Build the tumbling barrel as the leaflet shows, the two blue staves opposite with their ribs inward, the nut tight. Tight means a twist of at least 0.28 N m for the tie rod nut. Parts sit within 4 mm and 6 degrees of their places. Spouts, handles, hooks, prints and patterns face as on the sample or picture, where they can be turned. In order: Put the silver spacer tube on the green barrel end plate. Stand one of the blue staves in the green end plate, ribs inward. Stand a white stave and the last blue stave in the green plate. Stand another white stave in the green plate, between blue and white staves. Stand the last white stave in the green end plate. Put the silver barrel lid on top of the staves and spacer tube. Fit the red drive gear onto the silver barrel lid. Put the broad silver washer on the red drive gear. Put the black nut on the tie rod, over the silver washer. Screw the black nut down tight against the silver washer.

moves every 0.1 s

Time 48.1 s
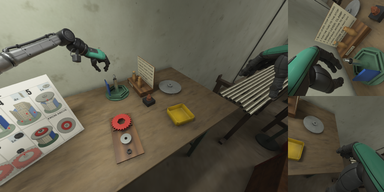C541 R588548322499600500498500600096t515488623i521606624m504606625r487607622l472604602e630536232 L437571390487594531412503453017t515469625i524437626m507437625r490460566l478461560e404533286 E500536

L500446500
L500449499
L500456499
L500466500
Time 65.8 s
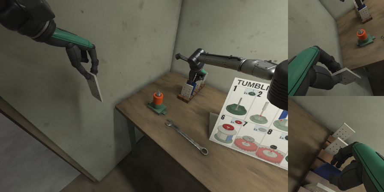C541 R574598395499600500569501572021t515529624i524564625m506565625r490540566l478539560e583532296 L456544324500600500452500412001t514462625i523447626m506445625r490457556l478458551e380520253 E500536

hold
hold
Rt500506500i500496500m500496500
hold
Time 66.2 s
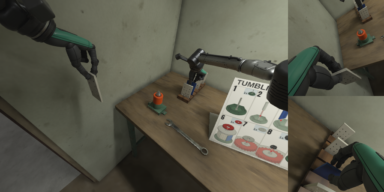C541 R574598395499600500569500572020t515529624i524564625m506565625r490540566l478539560e583532296 L456544324500600500452500412001t514462625i523448626m507444626r490457556l478458551e380520253 E500536

Rt500506500i500495500m500496500
Rt500505500i500495500m500496500
Rt500505500i500495500m500496500
Rt500505500i500495500m500496500
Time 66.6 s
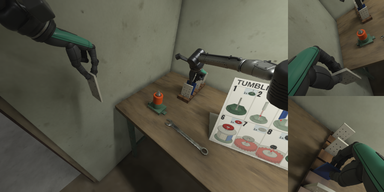C541 R574598395499600500569500572007t515536625i524558625m506559625r490540566l478539560e583532296 L456544324500600500452500413001t514462625i523448626m507444626r490457556l478458551e380520253 E500536

Rt500505500i500495500m500495500
Rt500500499i499500500m500495500
Rt500505498i499498499m500499499
Rt501511496i499496498m500498498r500500499l500500499
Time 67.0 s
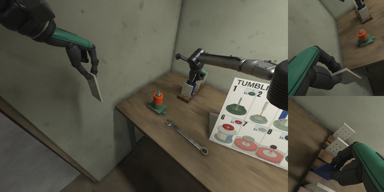C541 R574597395499600500569500572003t515537625i524556626m506555626r490540566l478539560e583532296 L456544324500600500452500413001t514462625i523448626m507444626r490457556l478458551e380520253 E500536

Rt502517495i499493498m500497498r500500497l501500497
Rt502517494i498492497m500494497
R500491499r500500497l501501497
R500477499t501515495i498491497r500500497l501500497e502487499
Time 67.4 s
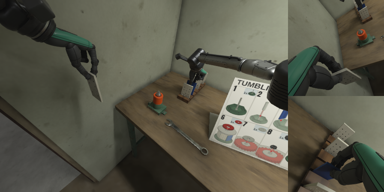C541 R574596394499600500569500572001t515540624i523556626m507556625r490540563l479539557e583532296 L456544324500600500452500413001t514462625i523448626m507444626r490457556l478458551e380520253 E500536

R500461500l500500498e502481497
R500450499r500500497l500500498e501478497
R500445499e500478495
R500444498m499493497r500501497l500501498e498478497
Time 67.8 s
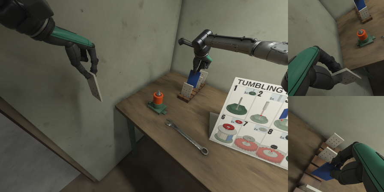C541 R574576394499600501569500572001t515540625i524555626m507557625r490540559l479540554e584522294 L456543324500600500452500413001t514462625i523448626m507444626r490457556l478458551e380520253 E500536

R499447493500497500500e504477492
R498452484500492500500
R499460473499487500500r500501498l500501498
R498464464500484500500
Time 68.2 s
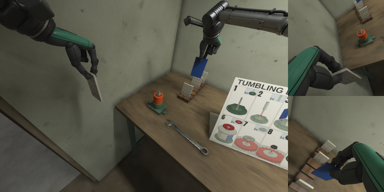C541 R573556388499600500561500579001t515540625i524555626m506557625r490541557l478541552e591513288 L456544324500600500452500412001t514462625i523448626m507444626r490457556l478458551e380520253 E500536

R498468458500482500500
R497471456499480500500r499502499e536492465
R496473457499480500500e531495466
R496475458499481500500
